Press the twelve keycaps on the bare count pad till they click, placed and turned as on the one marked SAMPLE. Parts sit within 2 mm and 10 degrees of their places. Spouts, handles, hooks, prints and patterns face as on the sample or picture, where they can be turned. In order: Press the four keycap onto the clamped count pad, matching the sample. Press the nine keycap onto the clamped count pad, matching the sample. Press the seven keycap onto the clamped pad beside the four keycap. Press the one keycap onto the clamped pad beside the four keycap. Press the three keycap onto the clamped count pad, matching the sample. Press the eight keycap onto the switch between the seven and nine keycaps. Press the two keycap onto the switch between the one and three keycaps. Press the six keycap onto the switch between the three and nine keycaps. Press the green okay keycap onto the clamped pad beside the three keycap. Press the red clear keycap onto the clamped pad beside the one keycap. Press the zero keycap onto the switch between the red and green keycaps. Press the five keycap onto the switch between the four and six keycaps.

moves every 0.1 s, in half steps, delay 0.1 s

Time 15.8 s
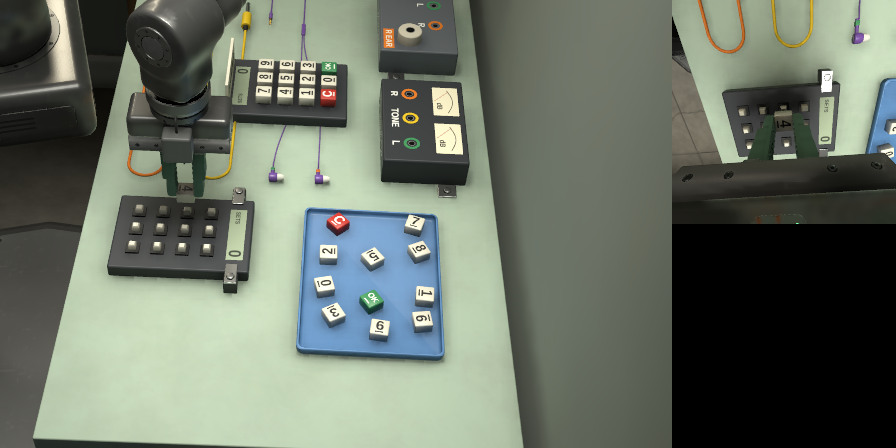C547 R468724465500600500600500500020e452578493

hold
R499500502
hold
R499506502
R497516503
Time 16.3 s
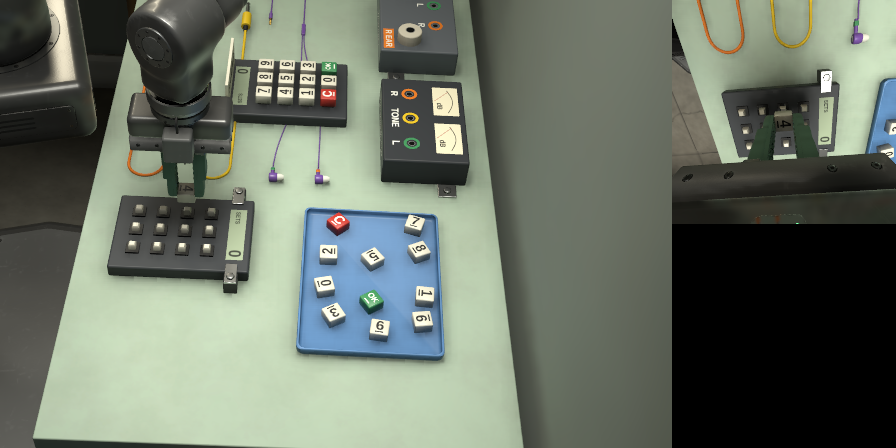C547 R468724465500600500600500499020e453579493

R495520503
R497516503
R499510502
R499508502
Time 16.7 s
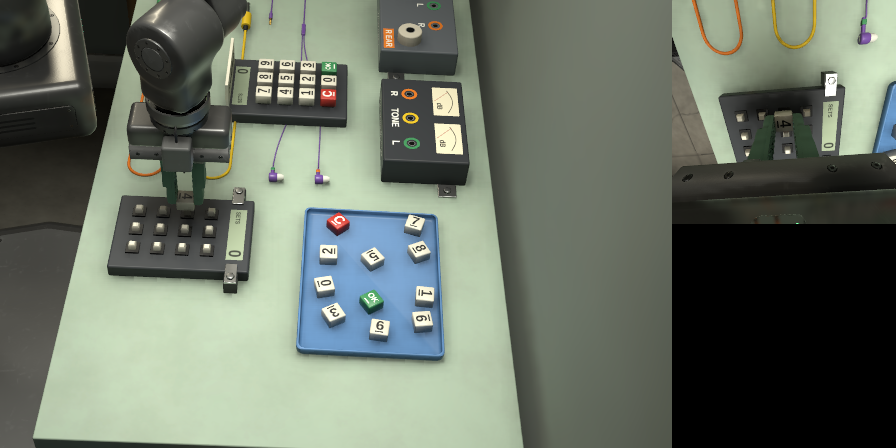C547 R468728465500600500600500499020e456581491

R499508502
R498510501
R500512500
R500516500
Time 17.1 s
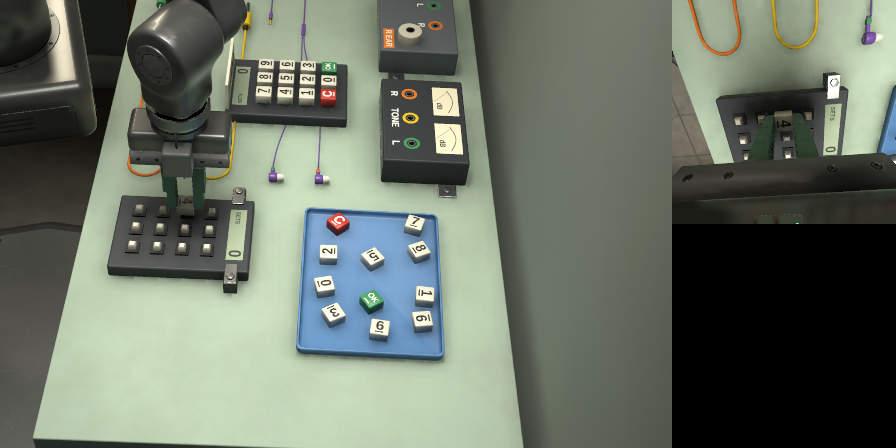C547 R468730465500600500600500499020e458583490

R499518502
R499520502
R499524502
hold
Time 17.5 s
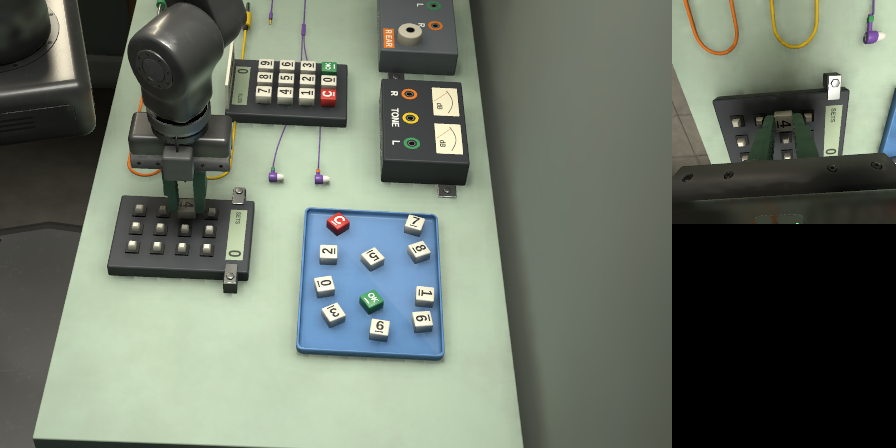C547 R468731465500600500600500499020e459584489

hold
R499512502
R499500502500502500510
R499498502500500500506
R499498502500500500500
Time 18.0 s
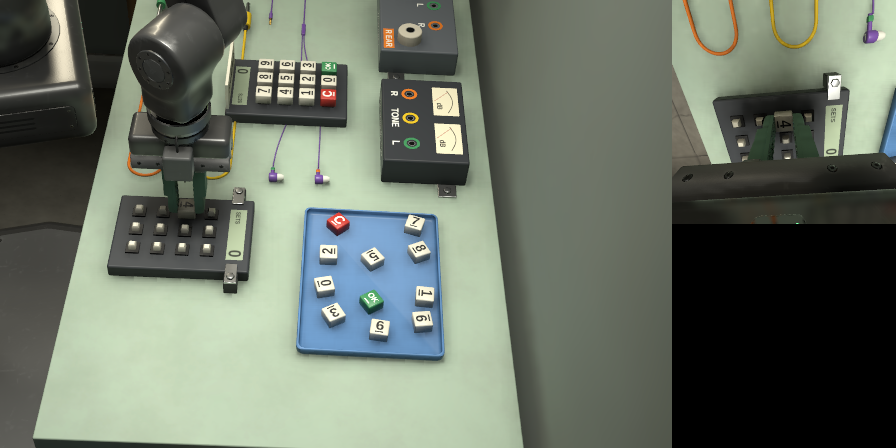C547 R468731465500600500600500499030e458584489

hold
hold
hold
R498496501
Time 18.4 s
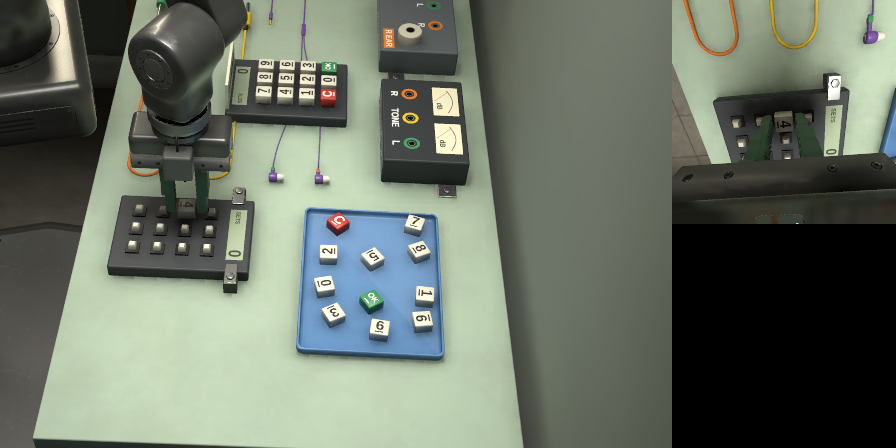C547 R468731465500600500600500499026e458583489

R498484501
R501472502
R506462498
R516460491500498500503
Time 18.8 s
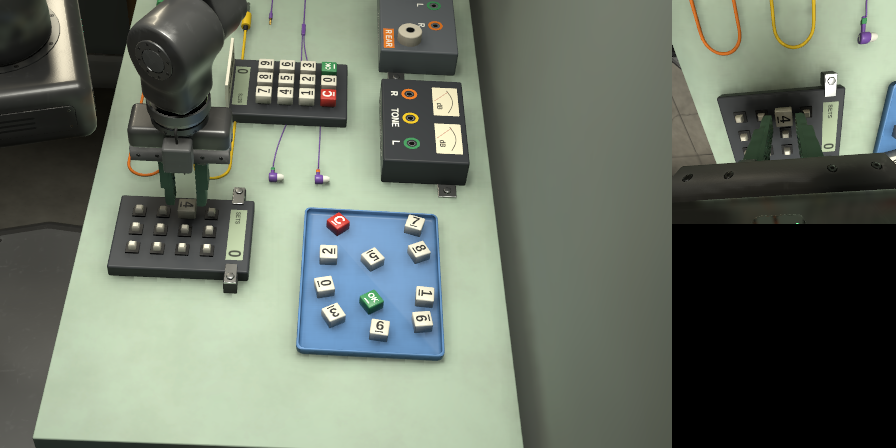C547 R469726465500600500600500499026e454580492

R535472482
R553488473500498500500
R575498461500496500500
R591500453500494500500
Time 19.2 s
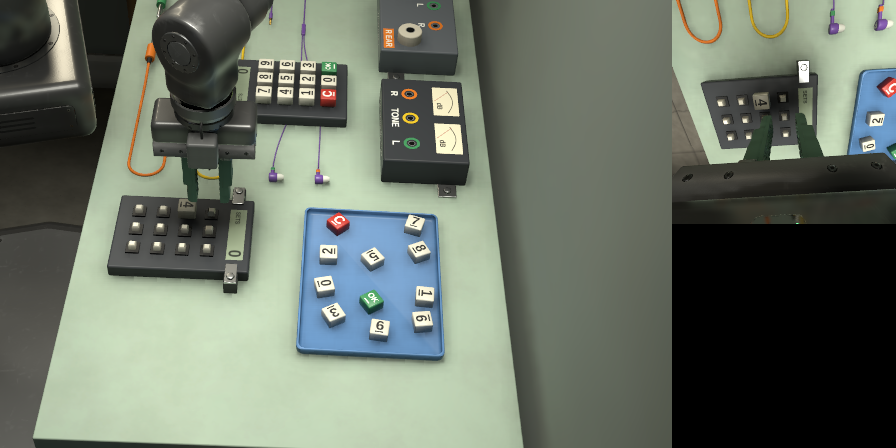C547 R480722458500600500600500501029e455581492

R606500447500494500500
R613500443500494500500
R614500440499492498500
R614498440499492498500
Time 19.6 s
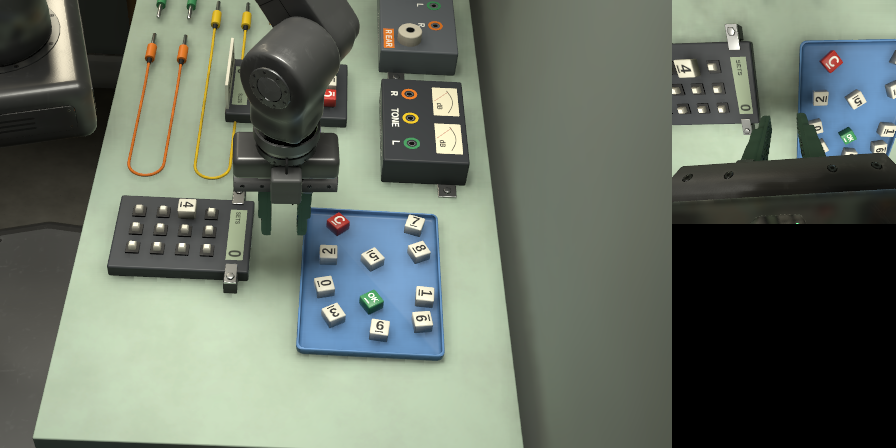C547 R504722446500600500600500506029e465590487

R609500444499494498500
R600504448499494498500
R587512454498494499500
R574516459
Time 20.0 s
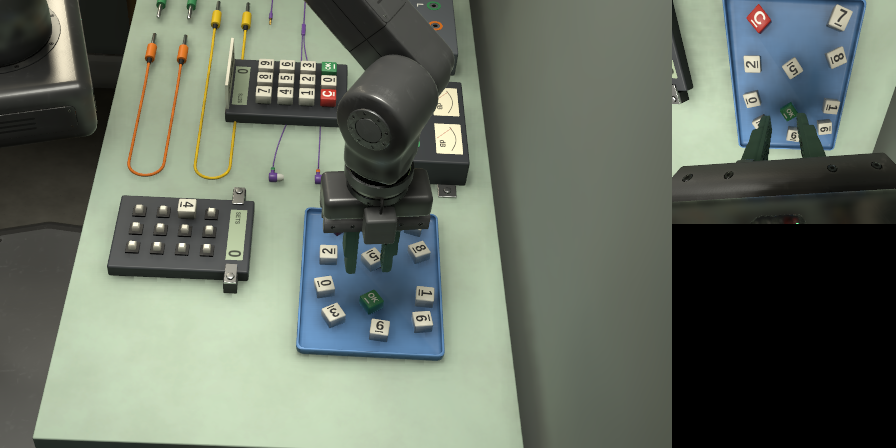C547 R526724434500600500599500511029e476602481

R558520470499496498500
R544520478
R529516484
R516510491
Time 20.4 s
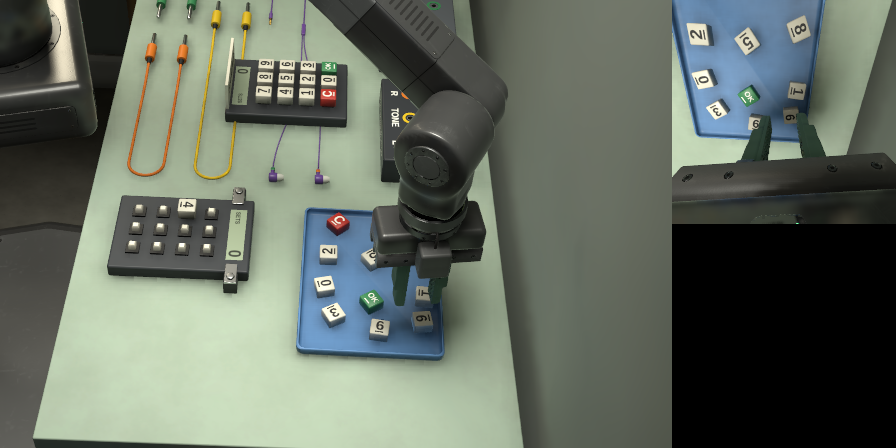C547 R537728429500600500599500513029e482612478

R505504497
hold
hold
R499498502
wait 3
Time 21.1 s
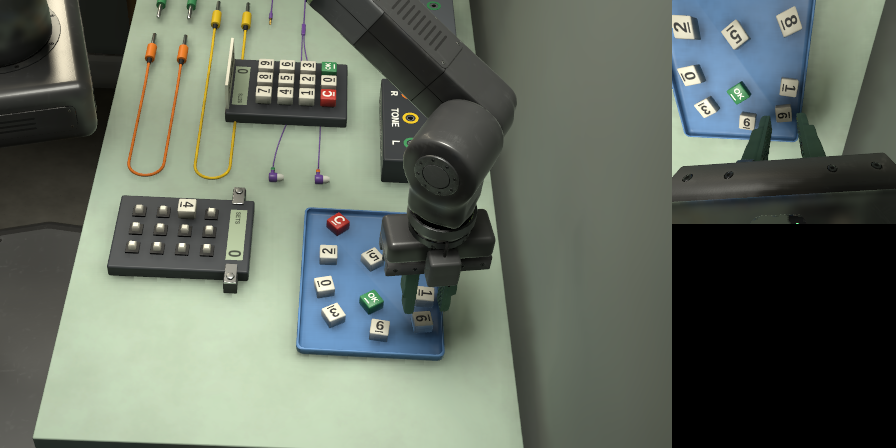C547 R538729428500600500599500513029e483614478

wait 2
R498510501
R500522500
R500526500
R498520501
R496514501
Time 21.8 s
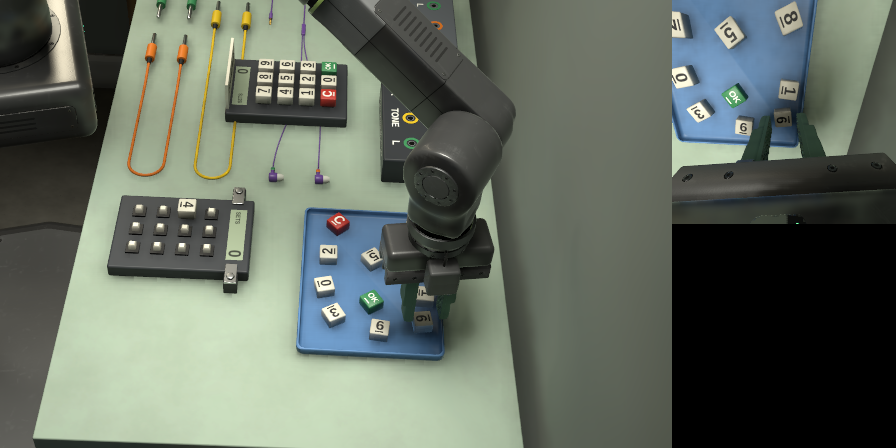C547 R538733428500600500599500513029e484617477

R498506501
R498500501
hold
R498498501500500500471
hold
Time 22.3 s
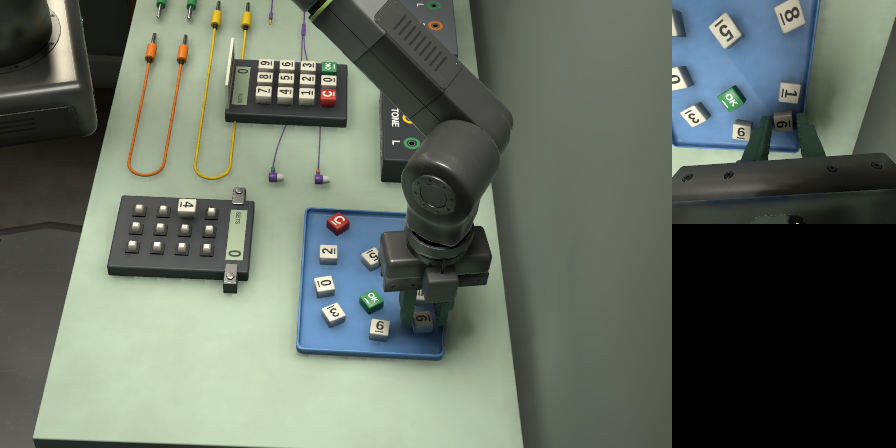C547 R538735428500600500599500513029e484618477

hold
hold
hold
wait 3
R499482502
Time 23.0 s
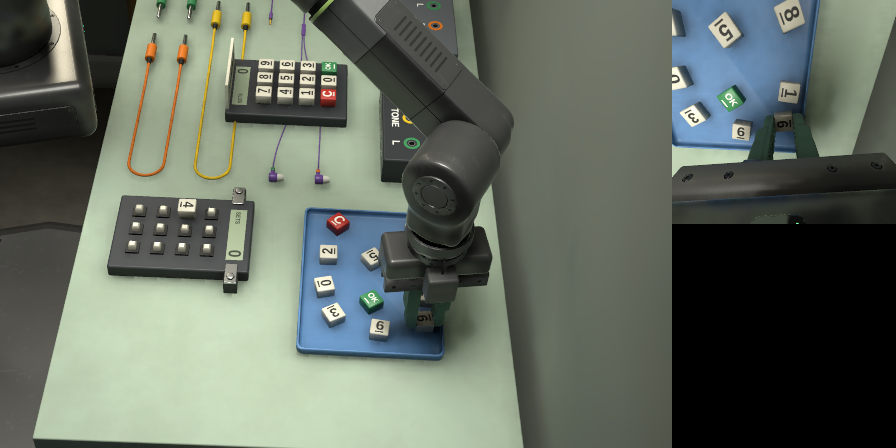C547 R538735428500600500599500513020e484618477

R497466503
R493450504500494500500
R486446504500486500500
R479454508500474500500
